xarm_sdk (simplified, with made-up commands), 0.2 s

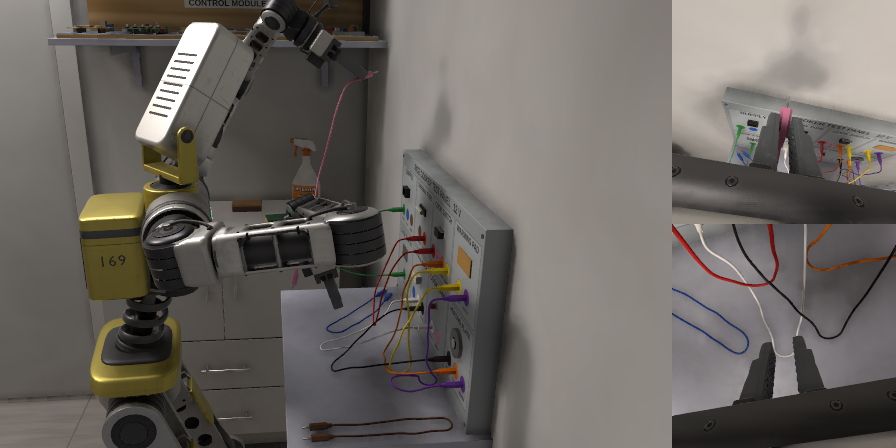R 360 -53 123, 32 -4 -95, -12 -99 0, 20. L 444 99 576, 81 -11 -57, -13 -99 0, 11. Base. Camera 90 -1164 685, 22 92 -32, 97 -23 1
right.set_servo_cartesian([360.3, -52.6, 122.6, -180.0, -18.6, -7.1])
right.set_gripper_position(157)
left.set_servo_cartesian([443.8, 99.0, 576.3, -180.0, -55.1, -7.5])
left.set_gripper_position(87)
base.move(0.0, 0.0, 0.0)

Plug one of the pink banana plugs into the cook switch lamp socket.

left.set_gripper_position(0)
